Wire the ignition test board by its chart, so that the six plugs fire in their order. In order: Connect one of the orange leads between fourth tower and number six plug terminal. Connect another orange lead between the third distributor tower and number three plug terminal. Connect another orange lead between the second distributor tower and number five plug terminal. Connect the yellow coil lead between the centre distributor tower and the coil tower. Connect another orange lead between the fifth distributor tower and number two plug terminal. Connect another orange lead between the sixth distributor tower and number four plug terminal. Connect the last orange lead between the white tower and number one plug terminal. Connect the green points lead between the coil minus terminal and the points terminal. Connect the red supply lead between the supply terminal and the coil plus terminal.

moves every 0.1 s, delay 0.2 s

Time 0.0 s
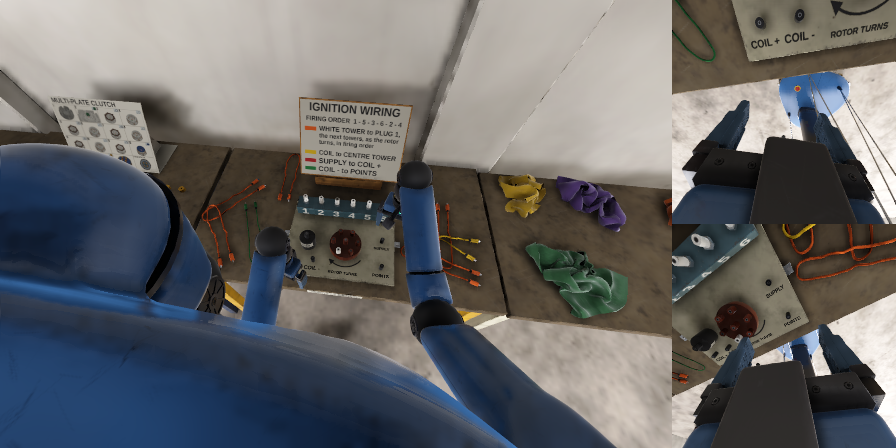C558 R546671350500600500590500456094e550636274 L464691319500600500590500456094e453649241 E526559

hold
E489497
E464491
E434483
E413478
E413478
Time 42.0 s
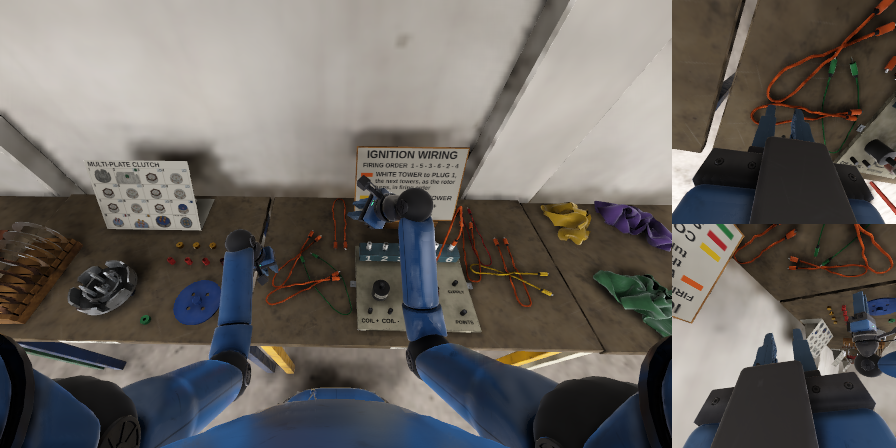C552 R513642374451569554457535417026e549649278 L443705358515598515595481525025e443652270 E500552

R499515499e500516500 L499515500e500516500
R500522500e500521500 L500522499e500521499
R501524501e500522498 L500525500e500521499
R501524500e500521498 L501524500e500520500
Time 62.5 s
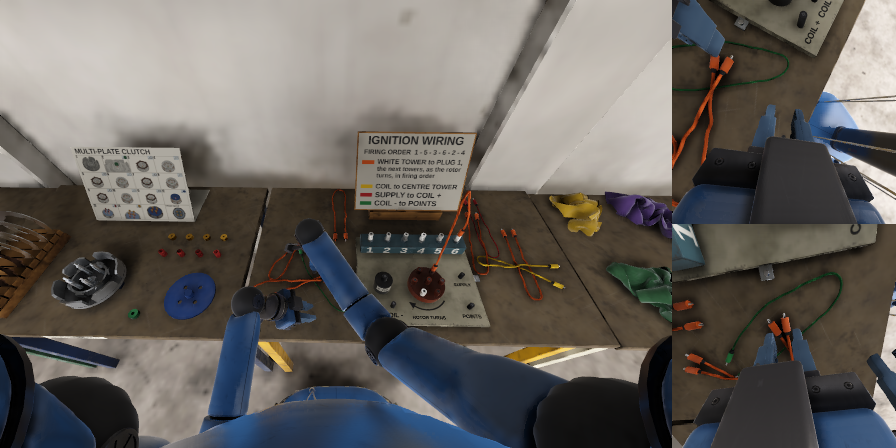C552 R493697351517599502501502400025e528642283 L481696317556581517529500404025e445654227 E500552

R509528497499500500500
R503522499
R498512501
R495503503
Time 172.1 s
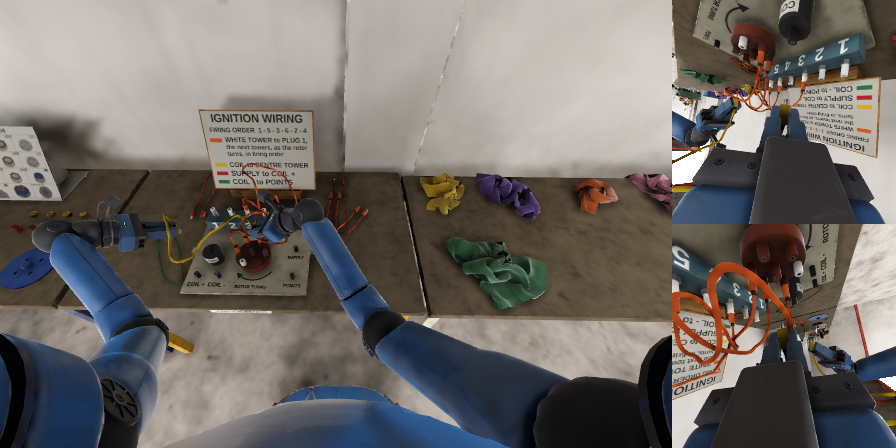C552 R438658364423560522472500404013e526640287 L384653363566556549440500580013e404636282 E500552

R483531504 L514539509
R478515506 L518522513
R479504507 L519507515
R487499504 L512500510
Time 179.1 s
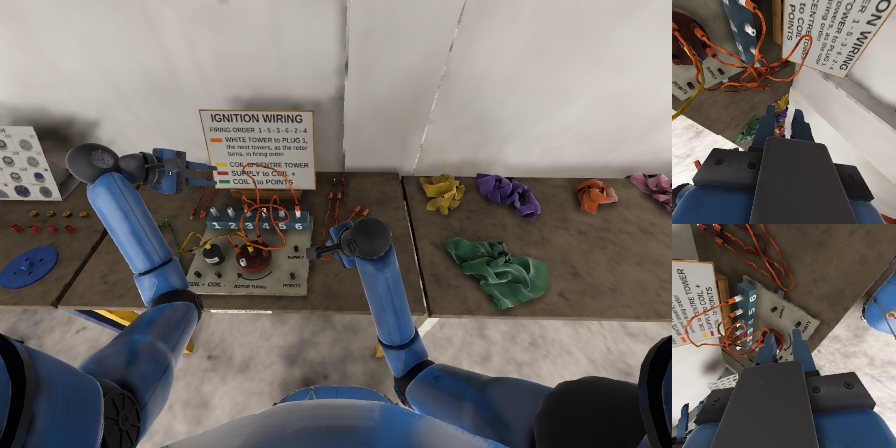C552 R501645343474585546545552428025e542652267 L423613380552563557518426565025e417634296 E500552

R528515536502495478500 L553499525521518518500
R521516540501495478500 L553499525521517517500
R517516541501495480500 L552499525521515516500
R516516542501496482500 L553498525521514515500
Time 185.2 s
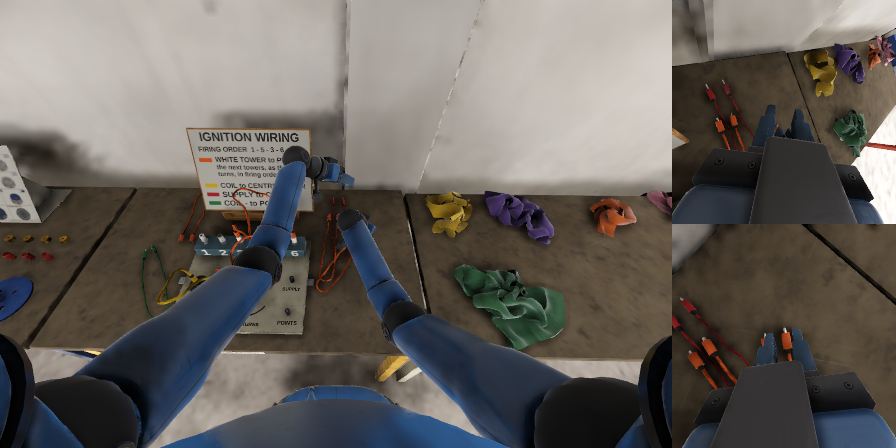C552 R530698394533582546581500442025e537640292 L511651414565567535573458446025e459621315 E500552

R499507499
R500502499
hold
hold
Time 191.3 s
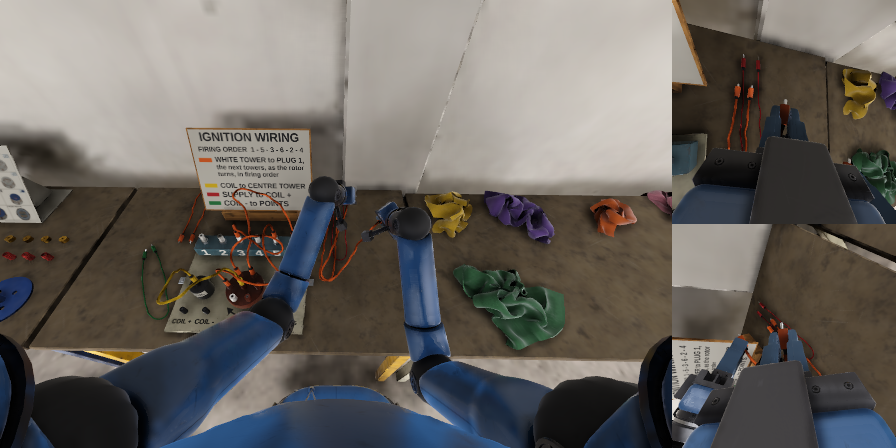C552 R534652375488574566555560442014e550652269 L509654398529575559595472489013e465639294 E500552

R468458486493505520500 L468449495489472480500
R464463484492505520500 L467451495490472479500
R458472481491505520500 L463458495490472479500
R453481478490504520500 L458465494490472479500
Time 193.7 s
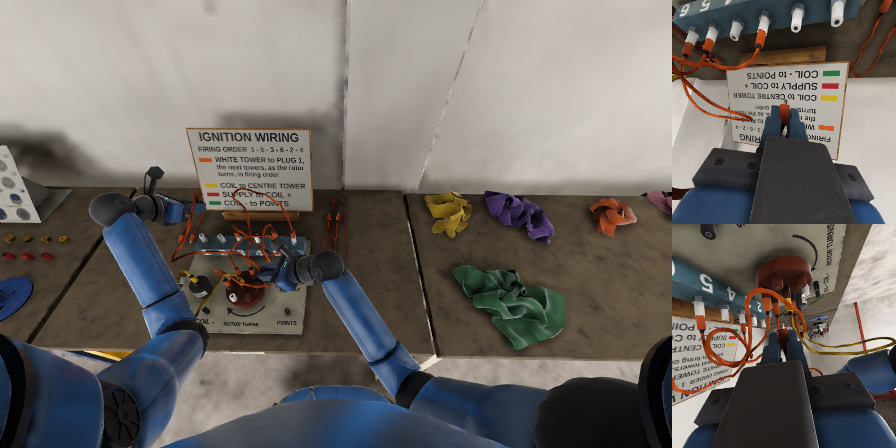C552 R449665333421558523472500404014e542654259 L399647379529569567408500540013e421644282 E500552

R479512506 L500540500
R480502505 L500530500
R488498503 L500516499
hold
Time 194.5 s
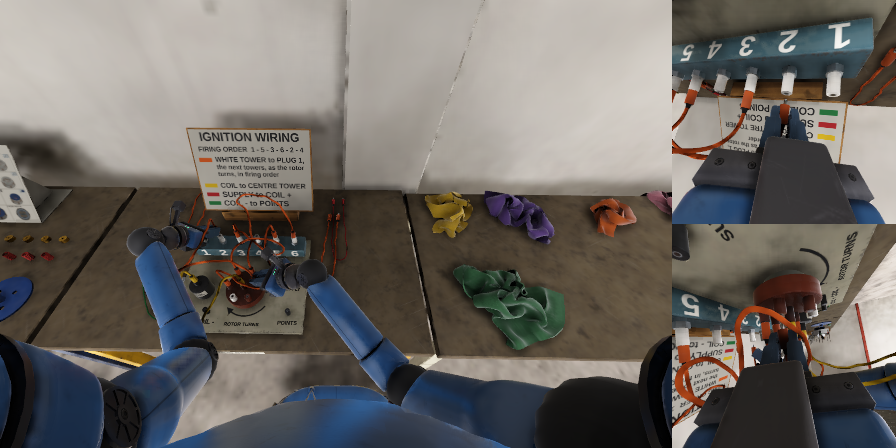C552 R439677336421558523472500404014e537652263 L399673379529569567408500540013e426648275 E500552

hold
L500499501
hold
hold
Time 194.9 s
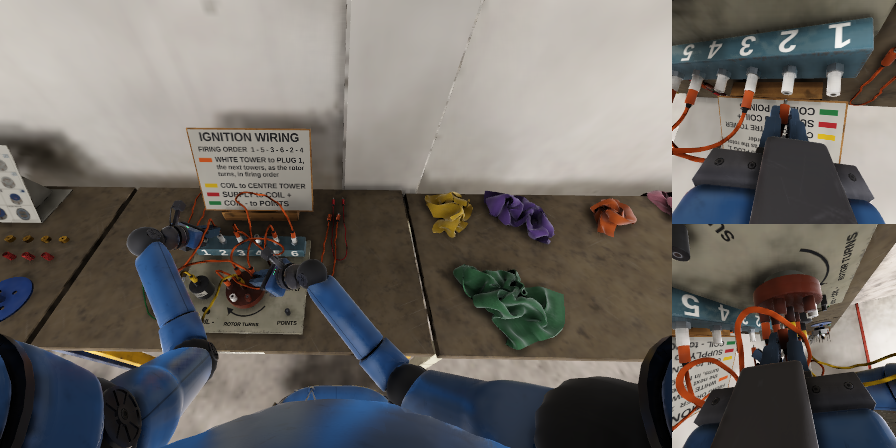C552 R439678336421558523472500404014e538652263 L399673379529569567408500540013e426648275 E500552

hold
R500502500500500501500 L500503498
R500504500 L500505497
R500505500 L500505498501500500500
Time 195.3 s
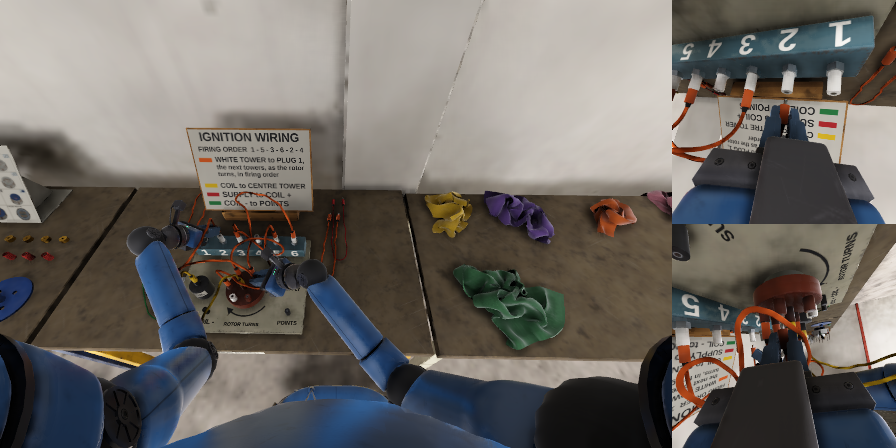C552 R439678336421558523472500404014e537652263 L399673380529569567408500540013e426648275 E500552

R500504500 L500504499
R500504500 L500504499
R501504499 L500504500
R501504499 L500505500
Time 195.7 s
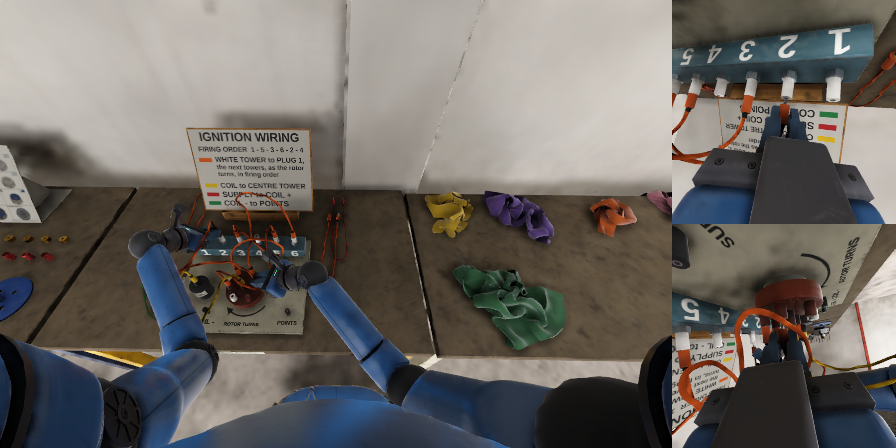C552 R439679336421557523472500404014e538652263 L399675379529568567408500540013e426648274 E500552

R500504500 L500505500
R500504501 L500505500
R500504501 L500506500
hold
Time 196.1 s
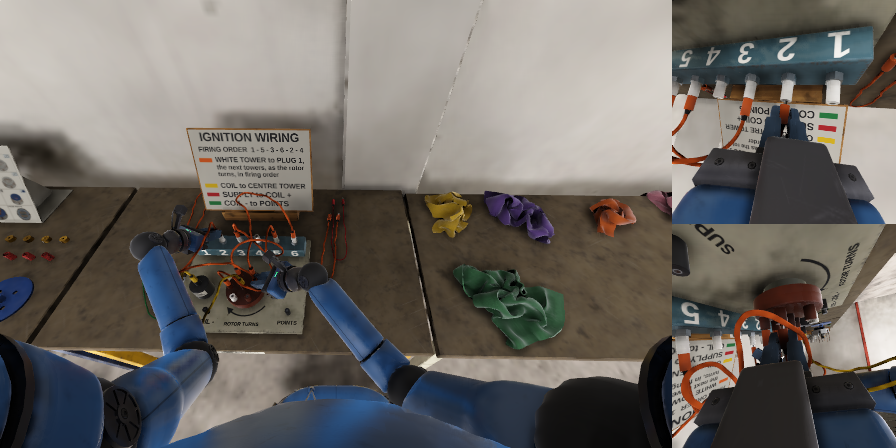C552 R439681337421556523472500404014e538652263 L399676379529567568408499540013e426649274 E500552

hold
R500506501 L500507500
R500509501 L500510500
R500510501 L500511500
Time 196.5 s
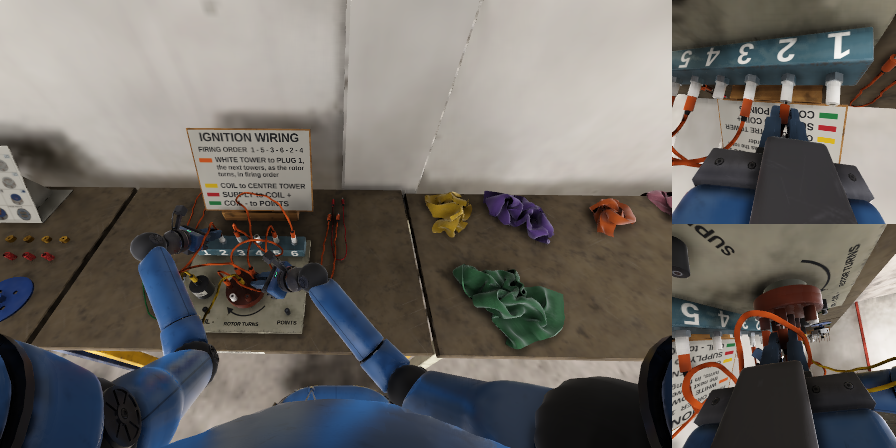C552 R439681337420556523473500404014e537652263 L399676379529567568408499540013e426649274 E500552

R500511501 L500512500
R500513501 L500514500
R500514501 L500515500
hold
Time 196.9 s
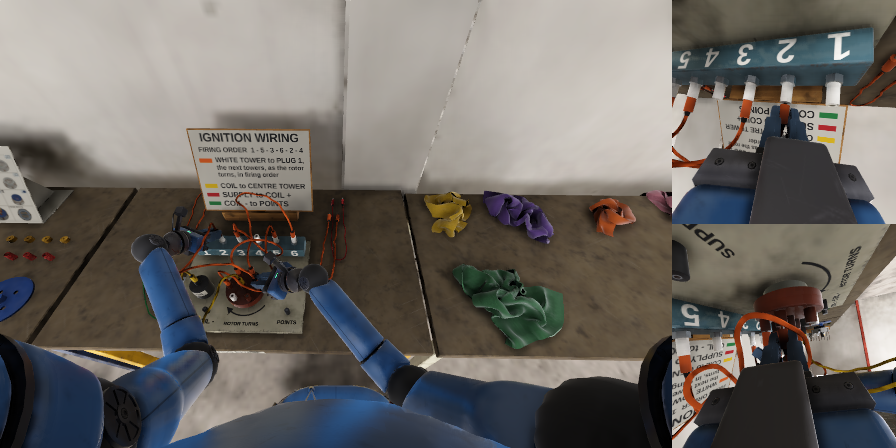C552 R438682337420555523472500404014e537652264 L398677380529566569408499540013e426649275 E500552

hold
R500504501 L500505500
R500499501 L500500500
R500498501 L500498500
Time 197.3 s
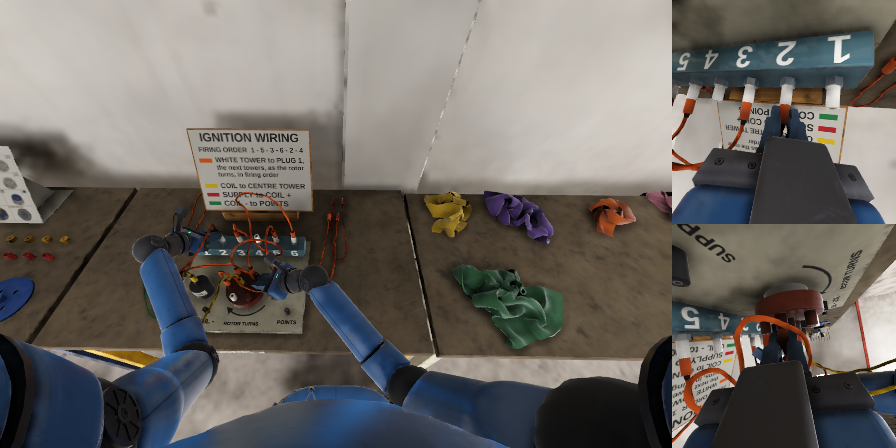C552 R438683337420555523472500404014e537652264 L398678380529566569408499540013e426649275 E500552

hold
hold
R500499501501501500512 L500500499500500500512
R500500501 L500501499
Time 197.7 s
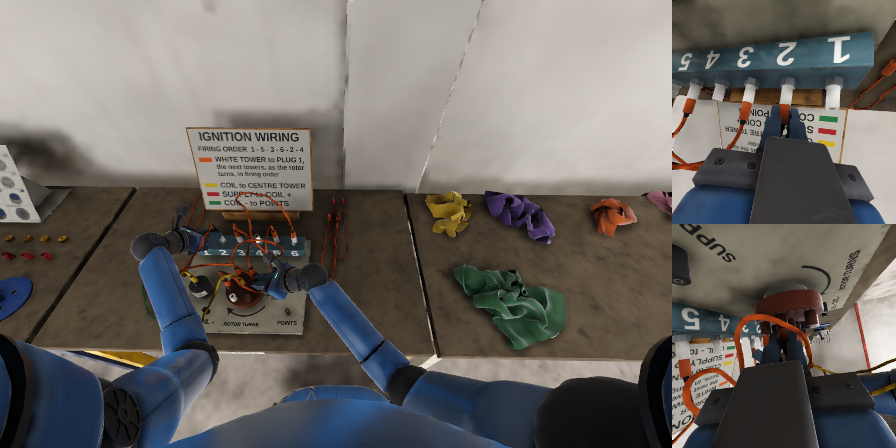C552 R439683336421557522473499404014e538652262 L399678379529568567408500540013e427649273 E500552

hold
R500501500500500500500
R500501500
hold
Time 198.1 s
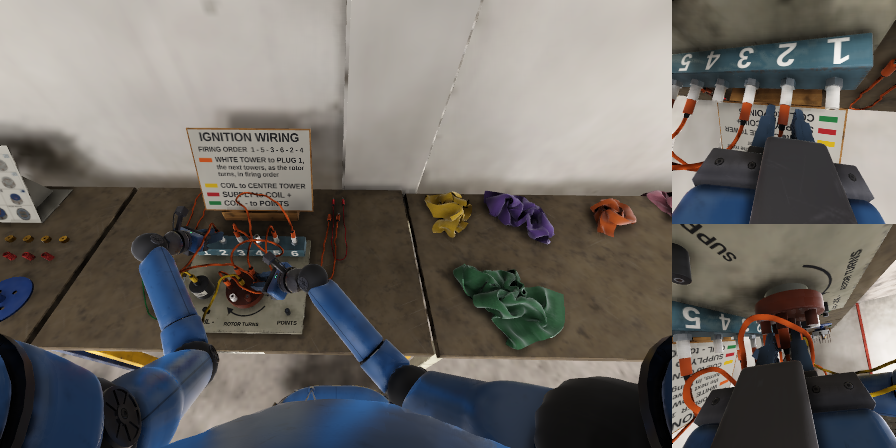C552 R439683337421557523472500404026e538652263 L399678379529568567408500540025e426649274 E500552

L501500500
hold
hold
hold
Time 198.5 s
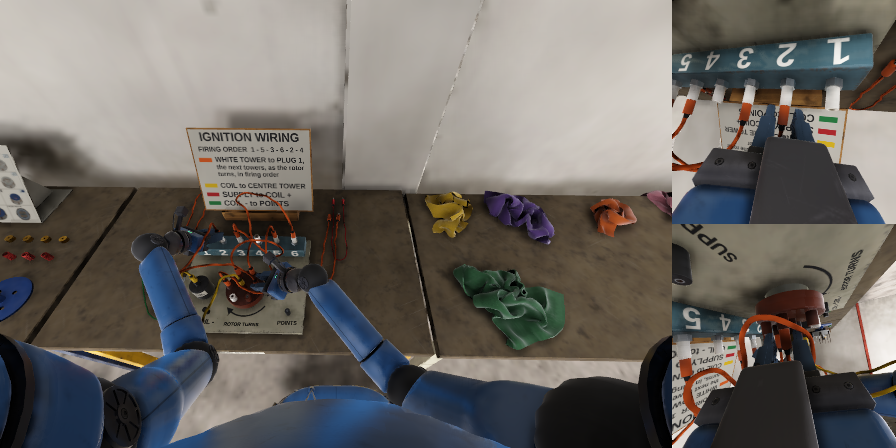C552 R439683336421557523472500404026e538652263 L399678379529568567408500540025e426649274 E500552

R512490496 L495488490
R524479493 L491475479
R532470491 L489464473
R533462490 L489456472
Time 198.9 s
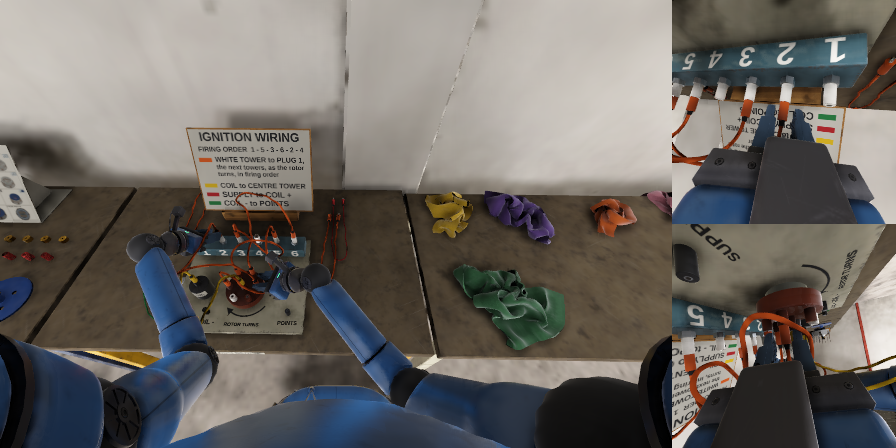C552 R444679335421557523472500404026e541653259 L397673374529568567408500540025e427649271 E500552

R526454492 L491449478
R516448496 L494445487
R508444499501499500500 L496442495500501501500
R502443501503498498500 L498441499500503502500
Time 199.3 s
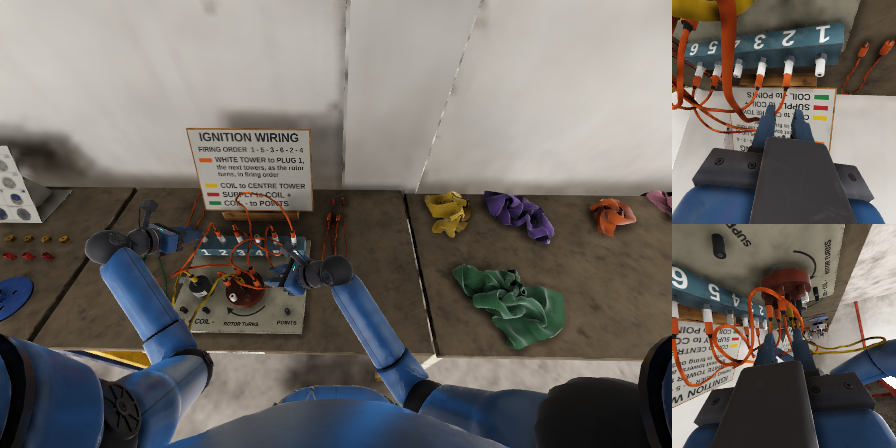C552 R455662332421557523472500404026e545654257 L393655366529568567408500540025e424649271 E500552

R501443503509496494500 L501441501503508506500
R504444506515493490500 L505442503506514512500
R513452516519491487500 L516448509509518517500
R522462529522489484500 L529457517512519519500
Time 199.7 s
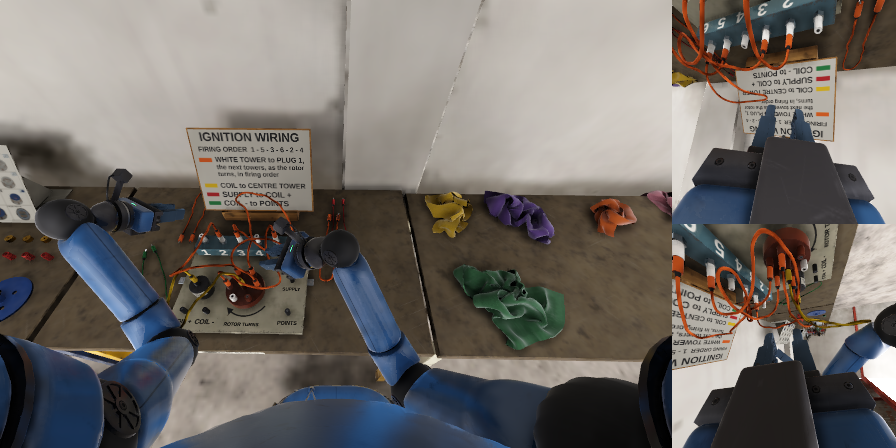C552 R457634333424560526479515403026e537651268 L394626365530568567414488550025e414641282 E500552

R530478539523488482500 L541474523511522520500
R535492544523488480500 L547490526508524521500
R536499545522487478500 L549498527507526521500
R535501544521487477500 L548500526507526521500
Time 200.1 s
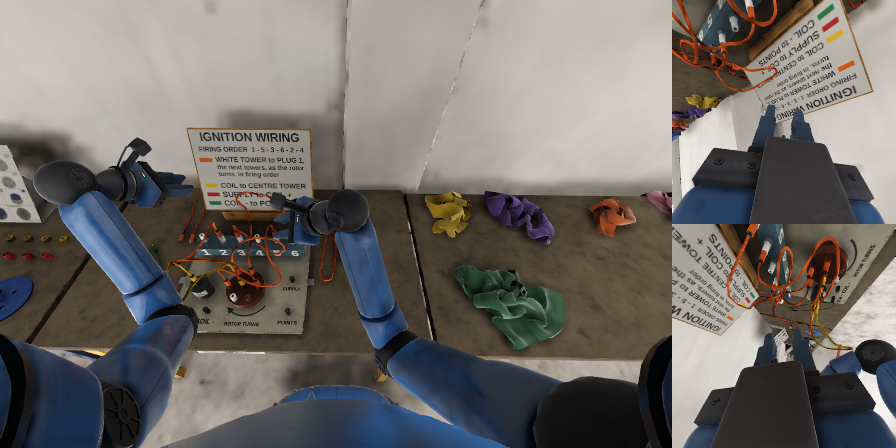C552 R470624348437568536504550413026e532644282 L410614374531567567443457570025e417637292 E500552

R534501542520487476500 L546500524507526521500
R534501542519487475500 L546500524508526521500
R535504543517487474500 L548499526510525520500
R536508544515488473500 L550500527511525519500
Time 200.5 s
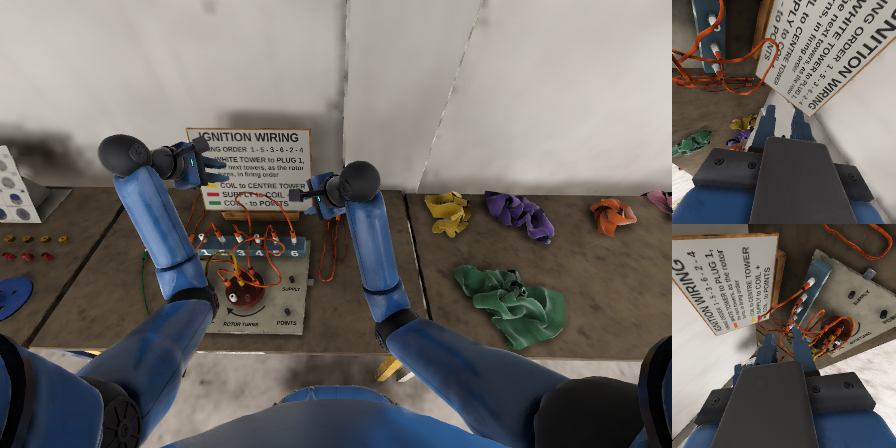C552 R483624365452575545537564433026e533641289 L428614384534571562485439578025e424635299 E500552

R536516544512488472500 L551500528512524518500
R535524542510488472500 L551503528511521517500
R532532538508489474500 L547513526510518515500
R529537534506491477500 L540524521509516512500
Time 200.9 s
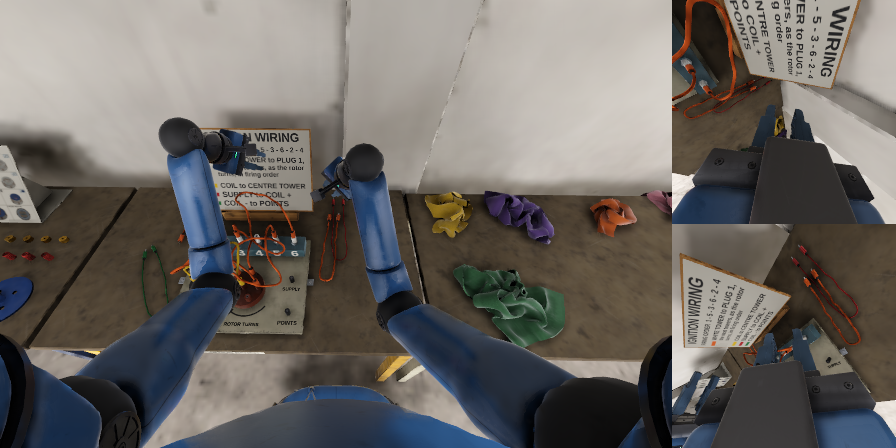C552 R499629384474580554573553456026e534636297 L450614396537571560531429564025e435631306 E500552

R525536529504493481500 L525535513506510507500
R520531524503495485500 L510540506502504503500
R515525519502496489500 L502536501
R511519514501497492500 L499527499
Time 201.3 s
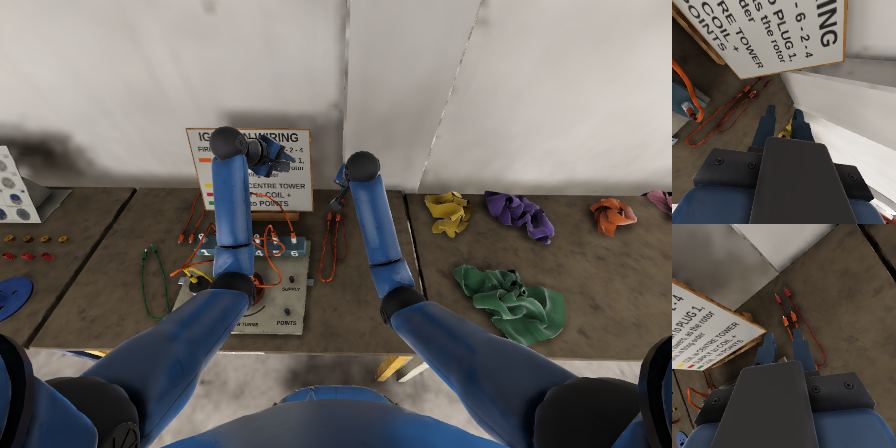C552 R511645398493582557591529470026e536635298 L465626404538570560554430548025e444632306 E500552

R506510507 L499515499
hold
L500500499501500500500
hold
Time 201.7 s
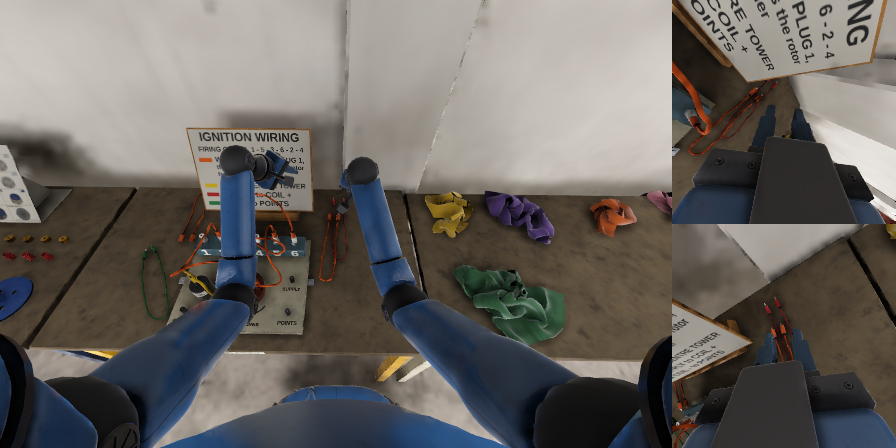C552 R516651404499582558594520473026e537635299 L466636404538570560554430548025e445636301 E500552

R499500500
B500501500
R500500500 B500508500
B500522500
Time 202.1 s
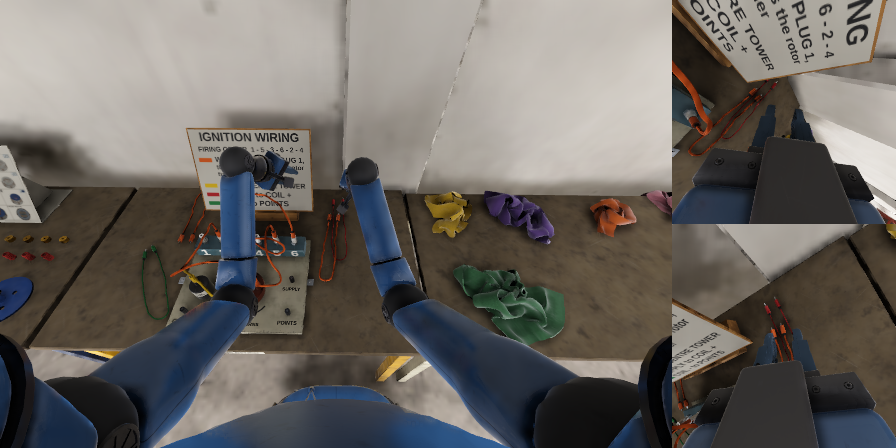C552 R515651404499581558594520473026e537635299 L466636404538570561554430547025e445637300 E500552

B500535500
B500542500
B500542501
B500536501
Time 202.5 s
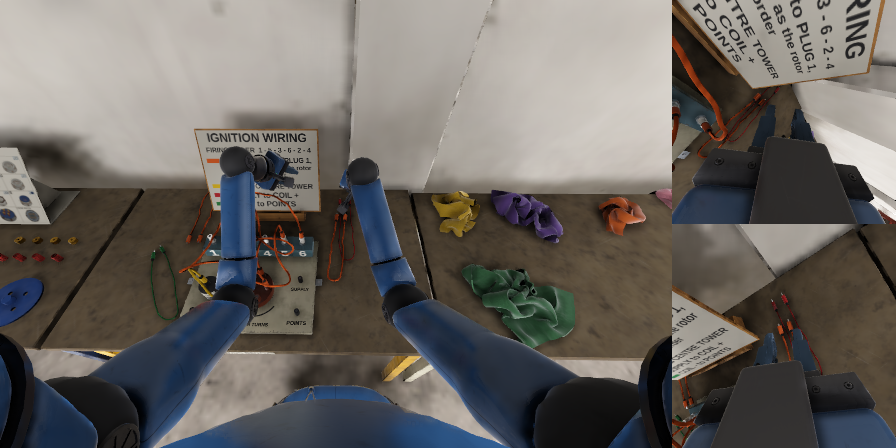C552 R515651404499581558594521473026e537635299 L465636404537570561554430547025e445637300 E500552

B500524500
B501509499
B505500499
B512498500
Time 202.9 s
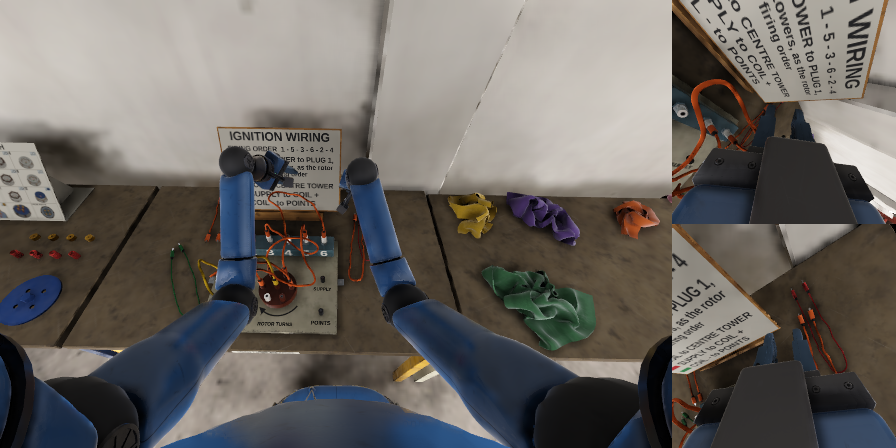C552 R516651404500581558594519473026e540635299 L466636404538570561553430547025e447637300 E500552

B519500500
B522500500
B522501501
B519501501
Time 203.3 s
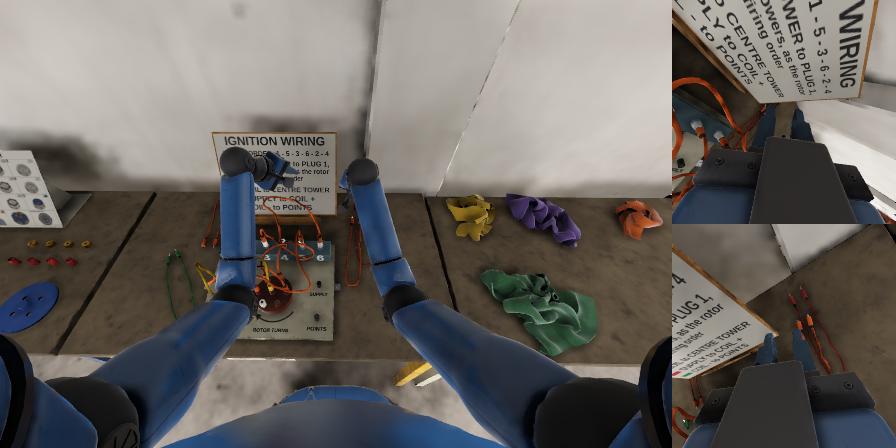C552 R515651404499581558594520473026e536635300 L465636404538570561554430547025e444637301 E500552

B513501500
hold
hold
hold
